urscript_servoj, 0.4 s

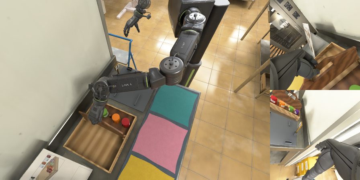R joints 138 12 -139 141 45 -43 124, 378 -29 222, 0 0 -100, 92 39 0, 81, tips 13 -10 103, 18 89 104, 3 90 105, -11 90 102, -24 88 86. L joints 84 65 -92 66 53 -64 73, 585 584 187, 4 3 -100, -50 -86 -5, 2, tips 11 -31 104, 18 -46 105, 3 -46 105, -8 -36 47, -19 -35 42. Torso joints 842. Base. Camera 381 839 857, 0 -53 -85, -100 5 -3
servoj([2.4052, 0.2165, -2.4237, 2.4534, 0.7941, -0.7509, 2.1614]) # right
rq_move(0) # right
set_thumb([0.013, -0.010, 0.103]) # right
set_index([0.018, 0.089, 0.104]) # right
set_middle([0.003, 0.090, 0.105]) # right
set_ring([-0.011, 0.090, 0.102]) # right
set_little([-0.024, 0.088, 0.086]) # right
servoj([1.4593, 1.1289, -1.6089, 1.1486, 0.9250, -1.1247, 1.2713]) # left
rq_move(248) # left
set_thumb([0.011, -0.031, 0.104]) # left
set_index([0.018, -0.046, 0.105]) # left
set_middle([0.003, -0.046, 0.105]) # left
set_ring([-0.008, -0.036, 0.047]) # left
set_little([-0.019, -0.035, 0.042]) # left
set_torso([0.842])
set_base([0.000, 0.000, 0.0000])

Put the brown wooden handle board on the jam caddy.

servoj([1.4521, 1.1365, -1.6096, 1.1655, 0.9136, -1.1268, 1.2999]) # left
rq_move(255) # left
set_thumb([0.012, -0.058, 0.091]) # left
set_index([0.016, -0.031, 0.099]) # left
set_middle([0.004, -0.032, 0.097]) # left
set_ring([-0.008, -0.035, 0.048]) # left
set_little([-0.018, -0.035, 0.042]) # left
set_base([0.000, 0.000, 0.0002])
